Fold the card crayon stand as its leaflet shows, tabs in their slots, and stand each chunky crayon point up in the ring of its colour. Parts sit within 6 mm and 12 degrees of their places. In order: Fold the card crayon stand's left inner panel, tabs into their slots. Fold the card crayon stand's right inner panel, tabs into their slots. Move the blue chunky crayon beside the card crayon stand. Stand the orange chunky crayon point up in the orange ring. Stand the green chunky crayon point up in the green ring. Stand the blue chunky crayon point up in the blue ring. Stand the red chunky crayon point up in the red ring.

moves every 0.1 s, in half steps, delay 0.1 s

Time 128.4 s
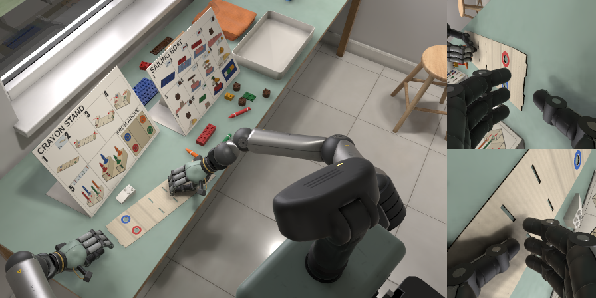C552 R467828459430570490430429490004t500489644i523511647m500511647r477511647e589762447 L414823401560558556458582460024t500522645i523480646m500480646r477480646e420743310

R501514497t500496502
R501514497t500494503
R501516497t500491504
R501516497t500489505
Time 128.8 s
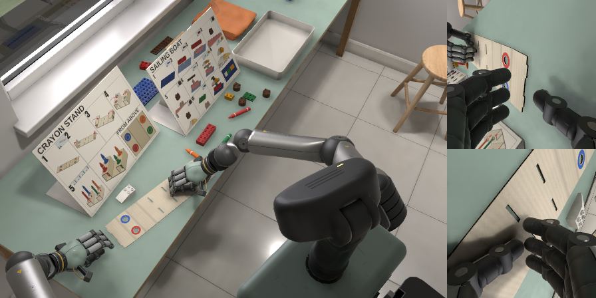C552 R467829459429570490430429490000t500494642i523511647m500511647r477511647e589763447 L414823401560558556458582460024t500522645i523480646m500480646r477480646e420743311

R498516490t500487506
R492518477t500485506
R488520466t500484507
R487520460t500482507
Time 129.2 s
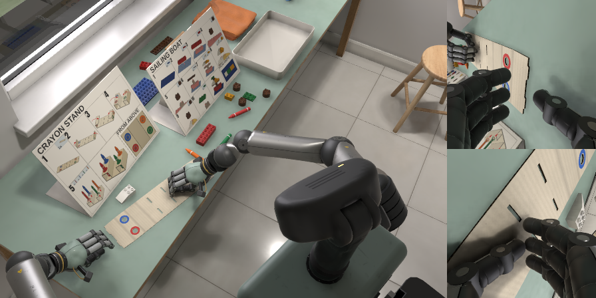C552 R466830458429570491431429490000t500495642i523511647m500511647r477511647e588763446 L415823401560558556458582460024t500522645i523480646m500480646r477480646e420743311

R489520459t500480507
R489522459t500478508
R489522459t500477508
R490522456t500475508
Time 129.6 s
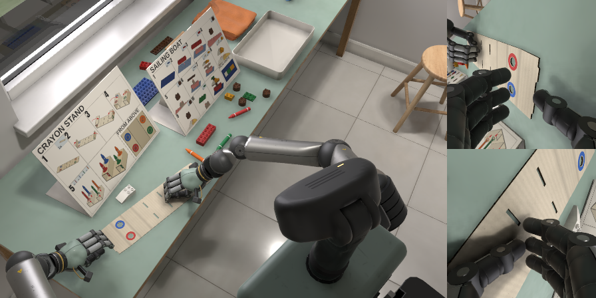C552 R462830452429570491431428490000t500495642i523511647m500511647r477511647e587765445 L415823401560558556458582460024t500522645i523480646m500480646r477480646e420743311

R490522456t500473508
R490524456t500472508
R494524466t500471508
R500526474t500470508
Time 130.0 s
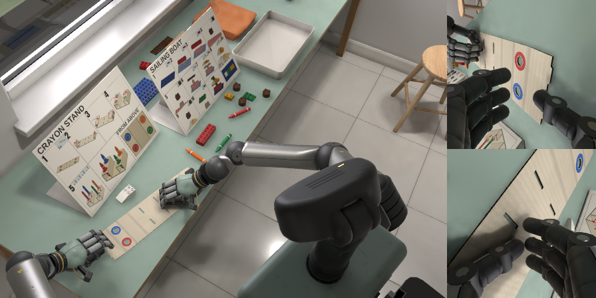C552 R459829446429570491431428490000t500494642i523511647m500511647r477511647e585767444 L415823401560558556458582460024t500522645i523480646m500480646r477480646e420743311

R503526481t500469507
Rt500469507
Rt500468507
L501500502
